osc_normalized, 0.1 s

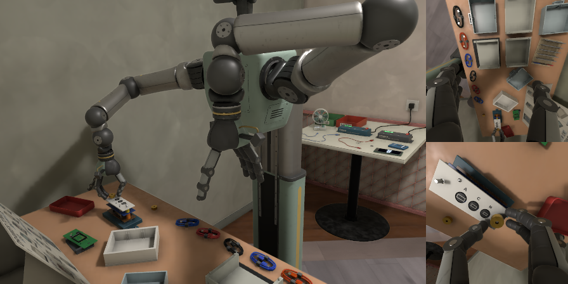R 474 -342 96, -1 -1 -100, 77 -64 0, 31, tips 0 -25 145, 23 23 146, 0 24 147, -23 102 129. L 414 323 349, 1 1 -100, 100 0 1, 126, tips 0 76 145, 23 -74 147, 0 -74 147, -23 -74 147. Base. Camera 812 806 645, -57 -77 -30, -79 61 -5

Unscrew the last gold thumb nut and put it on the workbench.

[0.000, 0.000, 0.000, 0.000, 0.001, 0.006, 0.53, 0.000, 0.012, -0.001, 0.000, 0.000, 0.000, 0.000, -0.008, 0.000, 0.000, 0.000, 0.000, 0.000, 0.000, 0.000, 0.000, 0.000, 0.000, -1.00, 0.000, 0.000, 0.000, 0.000, 0.000, 0.000, 0.000, 0.000, 0.000, 0.000, 0.000, 0.000, 0.000, 0.000, 0.000]
